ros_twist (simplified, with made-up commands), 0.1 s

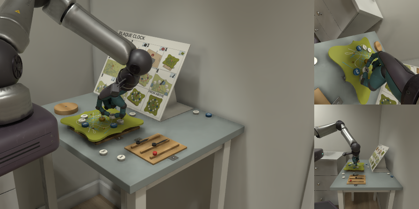R 471 66 59, 22 4 -98, -20 98 0, 9, tips 19 30 107, 20 62 108, 7 45 63, -10 42 57, -22 42 52. Base. Camera -263 -646 507, 75 55 -37, 59 -81 2

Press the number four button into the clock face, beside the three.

twist: {linear: {x: -0.084, y: -0.005, z: -0.001}, angular: {x: 0.00, y: 0.00, z: 0.00}}
gripper: {position: 0.000}
thumb: {thumb_x: 0.000, thumb_y: 0.000, thumb_z: 0.000}
index: {index_x: 0.000, index_y: 0.000, index_z: 0.000}
middle: {middle_x: 0.000, middle_y: 0.000, middle_z: 0.000}
ring: {ring_x: 0.000, ring_y: 0.000, ring_z: 0.000}
little: {little_x: 0.000, little_y: 0.000, little_z: 0.000}
cmd_vel: {linear: {x: 0.000, y: 0.000}, angular: {z: 0.00}}
